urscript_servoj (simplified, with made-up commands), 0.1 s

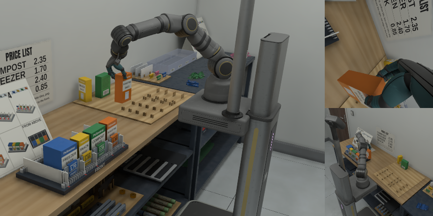R joints -41 41 27 63 -49 95 62, 384 337 266, -26 -44 -86, 97 -12 -23, 35, tips 13 15 104, 18 63 105, 3 63 105. Torso joints 579. Base. Camera -449 1692 757, 39 -84 -36, -89 -44 6
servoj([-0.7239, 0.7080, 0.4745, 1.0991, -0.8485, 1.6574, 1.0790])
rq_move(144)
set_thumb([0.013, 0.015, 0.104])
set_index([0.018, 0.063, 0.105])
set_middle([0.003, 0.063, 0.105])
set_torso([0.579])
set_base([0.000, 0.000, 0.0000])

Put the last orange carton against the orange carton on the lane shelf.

servoj([-0.7293, 0.7161, 0.4734, 1.0880, -0.8516, 1.6624, 1.0775])
rq_move(191)
set_thumb([0.014, 0.037, 0.099])
set_index([0.017, 0.047, 0.102])
set_middle([0.003, 0.053, 0.102])
set_base([0.000, 0.004, 0.0000])
